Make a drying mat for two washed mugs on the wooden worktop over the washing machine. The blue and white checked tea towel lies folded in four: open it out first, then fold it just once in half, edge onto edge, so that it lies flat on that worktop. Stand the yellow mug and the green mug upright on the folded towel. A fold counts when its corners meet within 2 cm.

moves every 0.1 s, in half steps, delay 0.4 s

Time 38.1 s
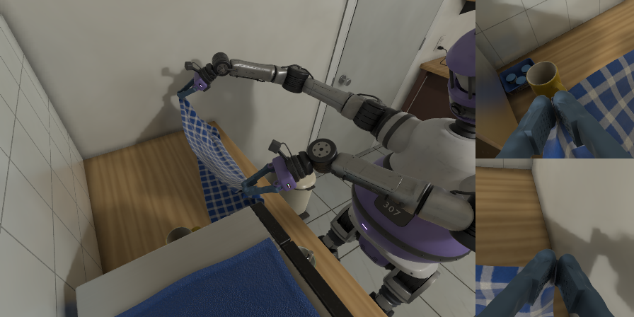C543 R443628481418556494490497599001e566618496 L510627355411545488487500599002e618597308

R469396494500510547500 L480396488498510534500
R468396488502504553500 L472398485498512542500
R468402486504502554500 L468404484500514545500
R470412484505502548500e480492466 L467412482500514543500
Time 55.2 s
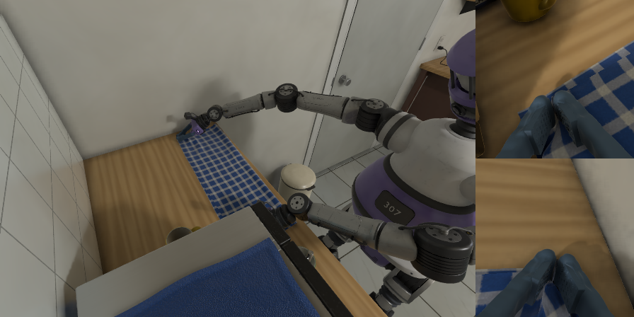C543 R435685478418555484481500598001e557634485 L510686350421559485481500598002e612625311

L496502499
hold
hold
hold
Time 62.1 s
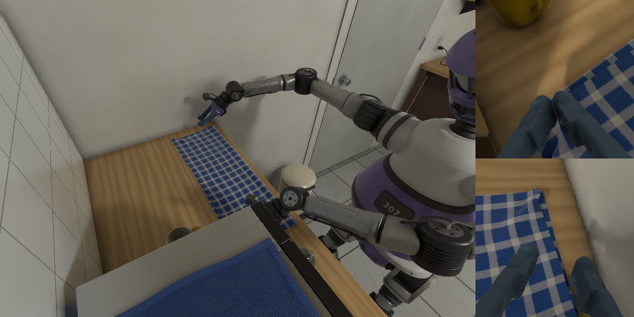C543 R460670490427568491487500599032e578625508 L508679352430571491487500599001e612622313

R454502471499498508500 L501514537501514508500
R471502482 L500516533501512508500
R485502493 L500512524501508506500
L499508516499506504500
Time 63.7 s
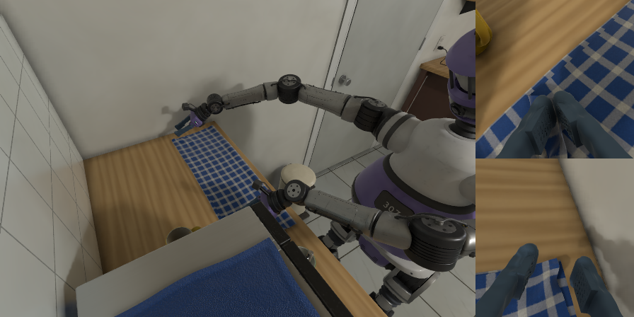C543 R437673475420559488486500599025e559625489 L508679367422562504505500600001e611624316

R494526499500502502500 L498510453502484488500
R496526499 L497516459501488492500
R494524499500500500497 L498520467501492496500
R493520503500500500497 L498520477
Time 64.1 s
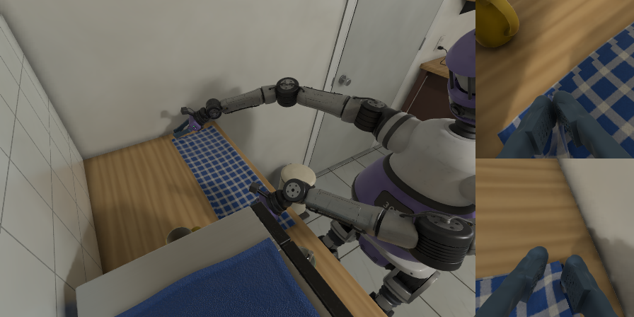C543 R434677475418557490488500599015e557628485 L508676359426567496495500600001e612620315

R493514505500500500497 L498514487
R493508507 L499512494
R492504511 L498514498
R492504509 L500516502
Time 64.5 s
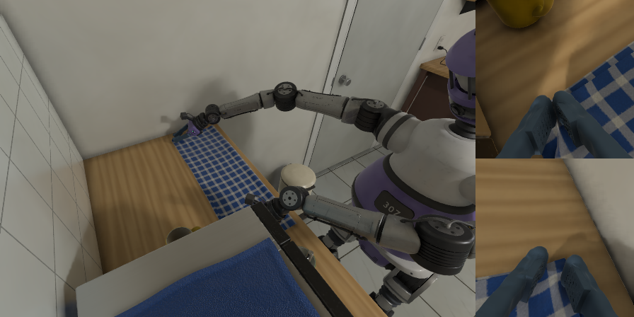C543 R433683474418556491489500599015e555631482 L508680350431572490486500599001e612622313

R495502505 L499518504
R497502504 L500514502
hold
hold
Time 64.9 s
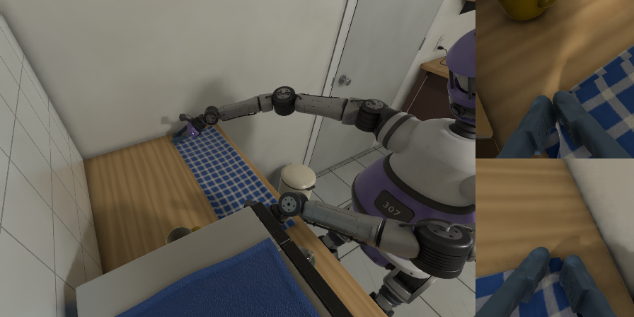C543 R431685476418556491489500599012e554635479 L507683348431572490485500599001e612624313

hold
hold
R500490500 L501502496499500506512
R500478500500500500513 L501502492498500512518
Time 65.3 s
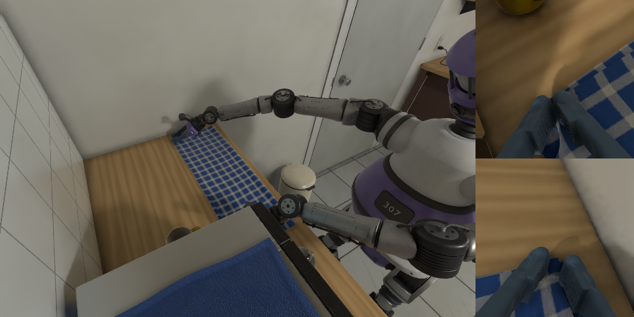C543 R430685477418556491489500599012e553636478 L508685348431572490485500599001e612626313

R504466499 L504502489498500512500
R510460500500500500536 L504502489498500512522
R516454499e516454533 L503498492497500514500
R522452500500500500532e521456539 L503498494497500514500
R522456500e524468535 L503500496498500510500
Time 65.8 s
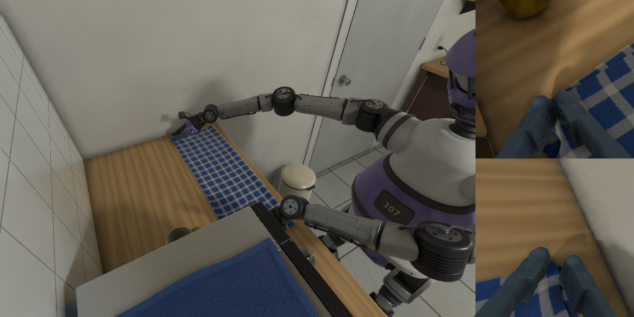C543 R431682477418556491489500599012e554634479 L508685347427568489485500599007e612625311

R518464499 L502498498499500506500
R511478498 L500484498
L502468502500500500521
L506454513
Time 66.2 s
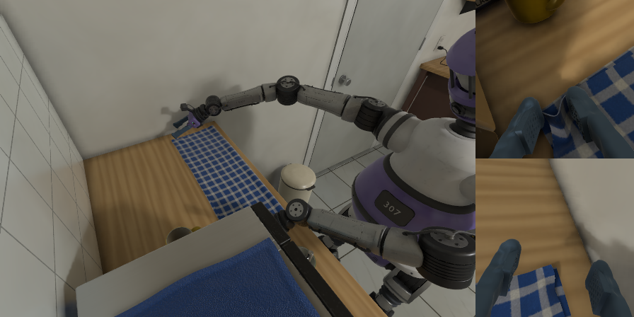C543 R434672477418556491489500599065e558625486 L509685346421560488486500599024e613624308

L508446524500500500540
L509444528500500500538e500462510
L509446528e502462511
L507468518
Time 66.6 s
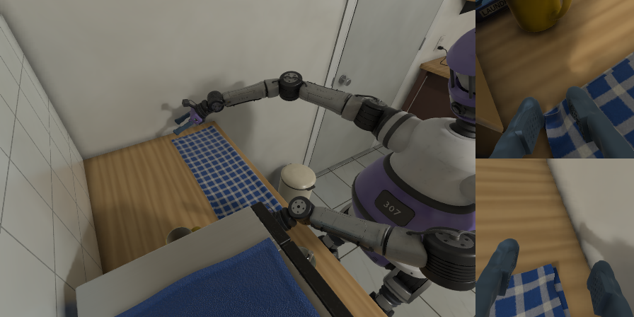C543 R436668476418556491489500599065e560622490 L509680346420559488485500599024e613623306

hold
L500500500
hold
R502498500 L500498500
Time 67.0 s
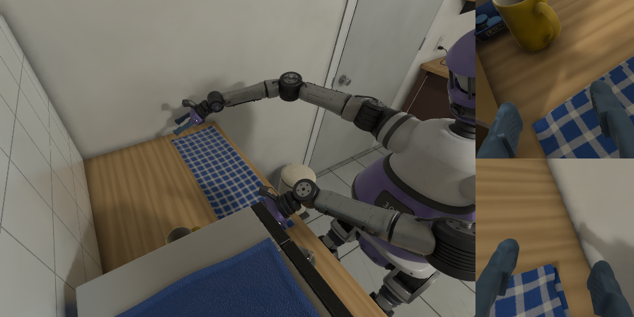C543 R436668476418556491489500599065e560623490 L511668352420559488486500599065e614615308

R507488497 L504486503
R516472491 L509470506
R530450483 L517446509
R541434477 L523430510500500500503
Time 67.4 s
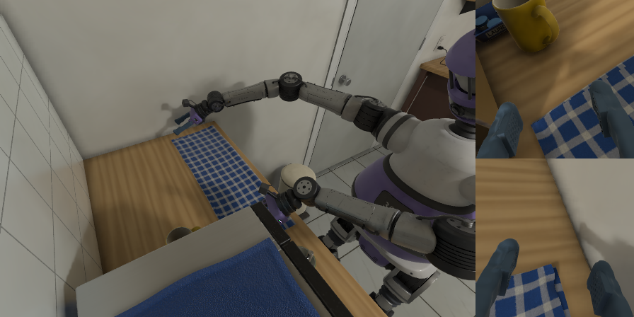C543 R436668476418556491489500599065e560623490 L511668352420559488486500599065e614614308

R545430468 L531430506500496500500
R542436457500498498503e524486525 L541442497500492498508e519450487
R536458439501494496500e509484508 L555468480501486496500
R529480420501492496504 L569494466503478494508
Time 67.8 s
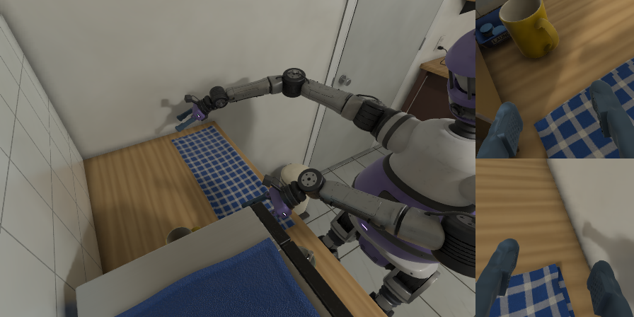C543 R441660473418556491489500599065e564620494 L514659354420559488486500599065e615610307

R521496406503490496500 L575510455503472494500
R518504400503490494503 L578518451503472494508
R518508400501490494500 L580522450501470492500
R518508400501490494503 L583522448501470492507e519484473
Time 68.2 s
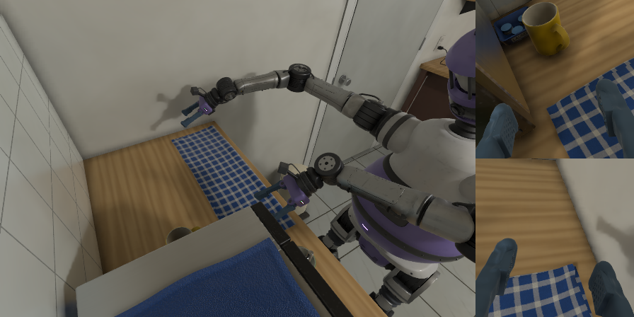C543 R450648462419557489486500599071e569617500 L525649351422560482477500597079e619599303

R518508400501490494500 L578520451503472494500e519486473
R519508398501488494503 L571518456503474494500e517492477
R518508400501488494500 L555516465501480494500
R518506402501490494503 L535512478501486496500
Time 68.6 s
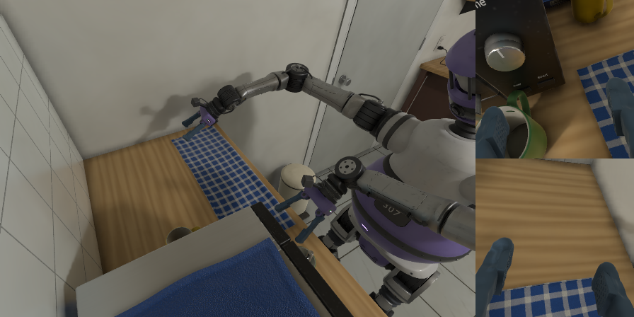C543 R455649440422560484479499598077e565615495 L543653341430564467457499590095e623596295

R520506400503490494500e473480446 L516508489
R520508400503490494504e474480442 L505504497
R518506400501490494500e476484441 L500500500498498498500
R518508402501488494503e477488437 L500500500
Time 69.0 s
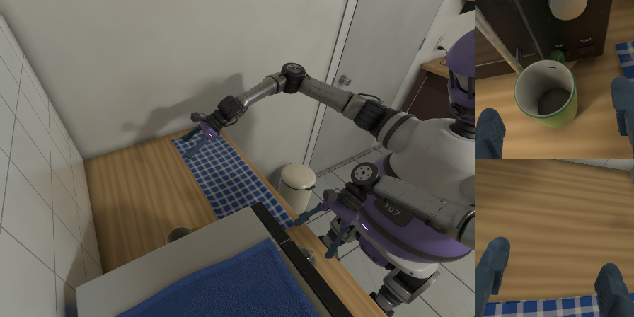C543 R459650417426564478471499596083e559612486 L557656332438566458443499582097e628594290

R518506400501488496500 L500500500500500500500
R518506400501490496503 L500500500
R520506400501490494500
R520506402501490494503
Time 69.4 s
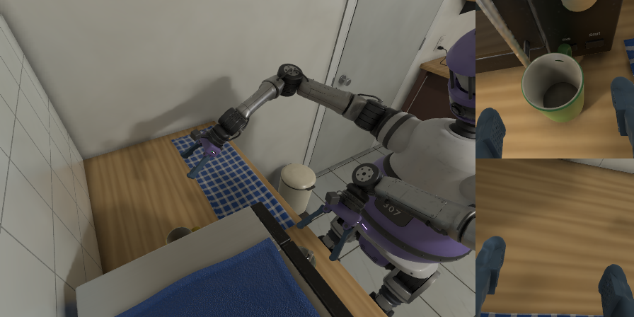C543 R463652395431568474464498593090e553608473 L558656331440567456441500580097e628594289

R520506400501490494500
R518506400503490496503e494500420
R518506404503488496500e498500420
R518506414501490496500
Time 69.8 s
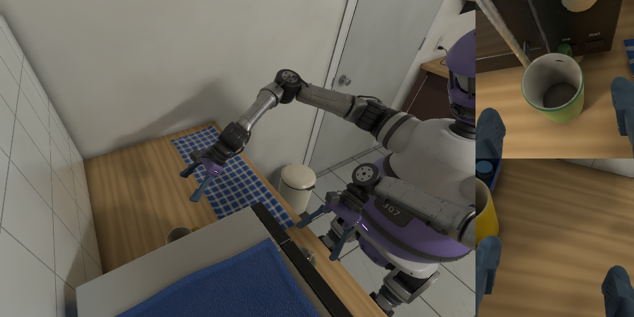C543 R467653372436571469456499590096e548607457 L558656331440567456441500581097e628594289

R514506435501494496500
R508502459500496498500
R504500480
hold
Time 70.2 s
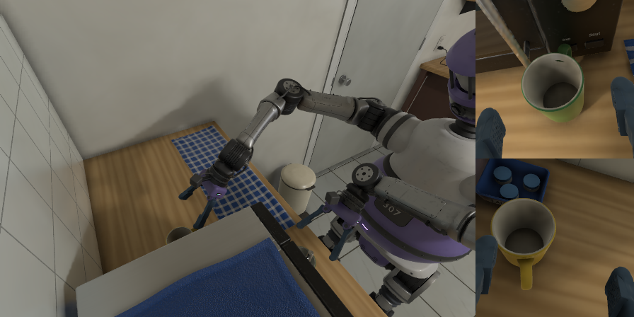C543 R472655350442574466449499586099e547607439 L558656331440567456441500581097e628594289

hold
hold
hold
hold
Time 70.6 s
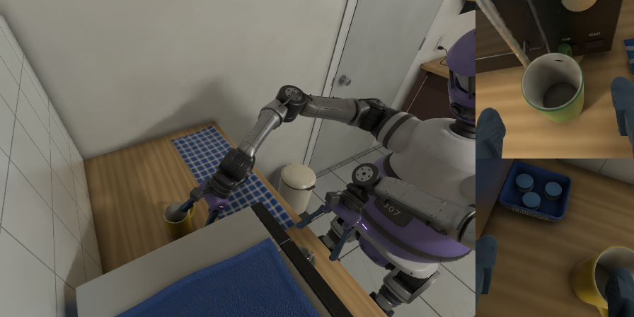C543 R473655343444575465447500585099e547608430 L558656331440567456441500581097e628594289

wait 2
R494500511
R489500526 L498502498
R483502546 L497502495
R477504561 L495502493
R474506566 L496506491
R474512562 L494510491
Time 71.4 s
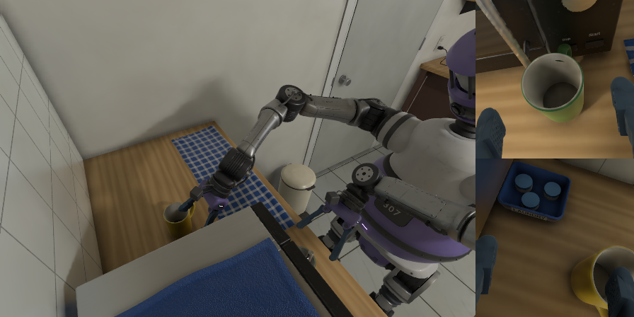C543 R473655344443574465447500585099e547608431 L558656331440567456441500581097e628594289

R472524544 L486522487
R471538523 L479536484
R473550501 L475546479
R474552487 L473548479
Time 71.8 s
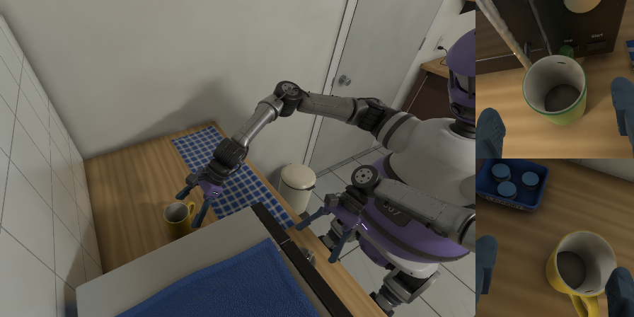C543 R468656356443574464447500585099e546609440 L557657330440567456441500581097e628594288

R475546483 L473544479
R476538485 L475534481
R483528491 L482524487
R489516494 L487516492
